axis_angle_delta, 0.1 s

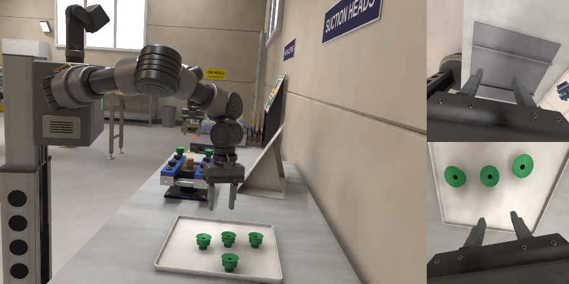R 536 -410 86, 0 1 -100, -99 -14 0, 52. L 528 391 167, 0 0 -100, 97 -25 0, 61. Base. Camera 328 -1397 450, 17 97 -18, 98 -16 7

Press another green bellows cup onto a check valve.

right position: 0.9 -5.3 -1.4; rotation: -0.39 -0.43 0.82 0.7
left position: 0.0 0.0 0.0; rotation: 0.50 -0.44 0.74 0.1
base: 0.0 0.0 0.0
